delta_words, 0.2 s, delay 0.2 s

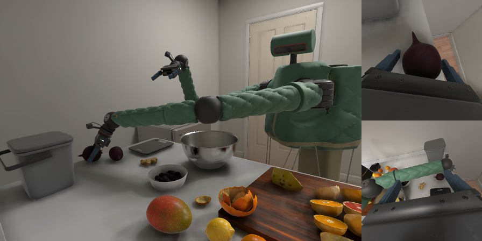R -101 -16 1100, -52 41 -75, -82 2 58, 110. L -469 353 949, -56 80 -22, -37 0 93, 104. Camera 1283, -1 20 98, 100 5 0

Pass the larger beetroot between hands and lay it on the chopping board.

R right 0 L away 1 tipaway 0 close 10
